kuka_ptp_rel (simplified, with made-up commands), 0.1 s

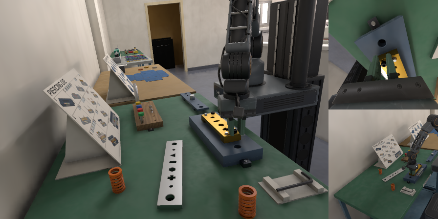R joints -55 33 112 0 36 160, 304 346 76, 0 0 -100, 97 -26 0, 17. Torso joints 569. Base. Camera 591 870 371, -14 -93 -34, -98 19 -11

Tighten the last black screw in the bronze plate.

PTP_REL {A1 -0.23, A2 -0.28, A3 0.43, A4 -0.01, A5 -0.19, A6 -11.91}
